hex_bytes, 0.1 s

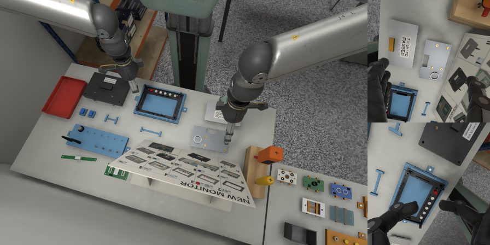R -212 636 411, -2 100 6, -26 -6 96, 31, tips 0 -25 129, 23 102 129, 0 23 131, -23 102 129. L 142 603 230, 1 100 1, -7 1 -100, 126, tips 0 76 145, 23 -74 147, 0 -74 147, -23 -74 147. Base. Camera 789, -2 94 35, 100 2 0

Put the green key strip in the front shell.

90A78580280E7F370DC08800800800800800800800800800800800800800800800800800800000800800800800800800800800800800800800800800800
